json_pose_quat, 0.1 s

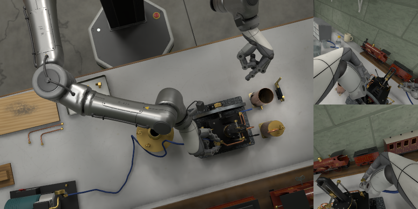R 772 171 294, 23 73 -64, 95 -31 0, 0, tips 17 39 134, 18 61 135, 7 48 68, -11 47 60. L 592 309 375, 66 -45 -60, -57 -82 0, 0, tips 23 -48 86, 19 -52 134, 7 -47 80, -11 -43 72. Camera 715 -20 1322, -11 3 -99, 25 97 0
{"right": {"position": [0.772, 0.171, 0.294], "rotation": [0.249, -0.733, -0.533, -0.341], "gripper": 0.000, "thumb": [0.017, 0.039, 0.134], "index": [0.018, 0.061, 0.135], "middle": [0.007, 0.048, 0.068], "ring": [-0.011, 0.047, 0.060]}, "left": {"position": [0.592, 0.309, 0.375], "rotation": [0.133, 0.855, -0.266, 0.425], "gripper": 0.000, "thumb": [0.023, -0.048, 0.086], "index": [0.019, -0.052, 0.134], "middle": [0.007, -0.047, 0.080], "ring": [-0.011, -0.043, 0.072]}}

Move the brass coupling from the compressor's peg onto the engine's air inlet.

{"right": {"position": [0.772, 0.174, 0.292], "thumb": [0.022, 0.073, 0.117], "index": [0.024, 0.028, 0.117], "ring": [-0.011, 0.046, 0.060]}, "left": {"index": [0.018, -0.052, 0.134]}}
